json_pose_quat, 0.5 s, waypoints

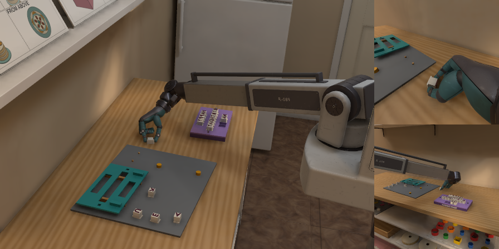R 756 -144 813, -31 53 -79, 86 50 0, 10, tips 18 26 122, 15 65 123, 6 37 87, -8 32 79, -18 32 70. Base. Camera 36 1384 1753, 31 -83 -46, -93 -37 5
{"arm": {"position": [0.756, -0.144, 0.813], "rotation": [0.282, -0.471, -0.820, -0.161], "gripper": 0.010, "thumb": [0.018, 0.026, 0.122], "index": [0.015, 0.065, 0.123], "middle": [0.006, 0.037, 0.087], "ring": [-0.008, 0.032, 0.079], "little": [-0.018, 0.032, 0.070]}, "base": [0.000, 0.000, 0.000]}

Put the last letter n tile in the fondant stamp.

{"arm": {"position": [0.756, -0.143, 0.810], "rotation": [0.281, -0.471, -0.820, -0.163], "gripper": 0.000, "thumb": [0.015, 0.034, 0.122], "index": [0.016, 0.059, 0.122], "middle": [0.006, 0.036, 0.087], "ring": [-0.008, 0.031, 0.078], "little": [-0.018, 0.033, 0.071]}}
